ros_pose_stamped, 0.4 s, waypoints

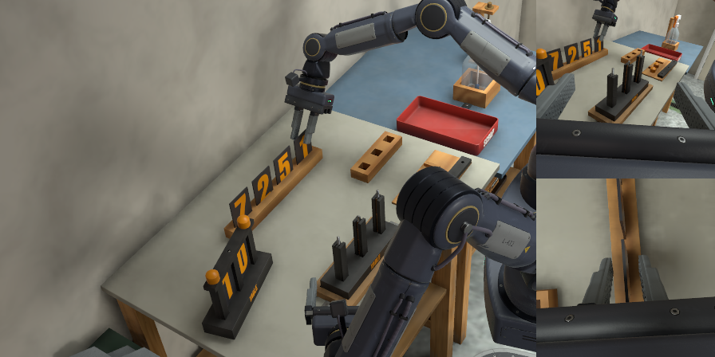R 673 -207 98, 13 51 -85, 97 -26 0, 28. L 373 333 240, 29 -95 -12, -96 -29 0, 110. Base. Camera 56 1143 1259, 36 -67 -65, -92 -37 -13
right_pose: {position: {x: 0.6729, y: -0.2073, z: 0.0979}, orientation: {x: -0.762, y: -0.586, z: -0.218, w: 0.169}}
right_gripper: {position: 0.0282}
left_pose: {position: {x: 0.3732, y: 0.3333, z: 0.2404}, orientation: {x: 0.602, y: -0.446, z: 0.533, w: 0.393}}
left_gripper: {position: 0.1100}
base: {forward: 0.0000, left: 0.0000, turn_left: 0.000}

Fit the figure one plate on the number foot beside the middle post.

right_pose: {position: {x: 0.6728, y: -0.2076, z: 0.0988}, orientation: {x: -0.759, y: -0.588, z: -0.219, w: 0.173}}
right_gripper: {position: 0.0002}
left_pose: {position: {x: 0.3731, y: 0.3340, z: 0.2403}, orientation: {x: 0.602, y: -0.445, z: 0.533, w: 0.394}}
base: {forward: -0.0002, left: -0.0003, turn_left: 0.000}
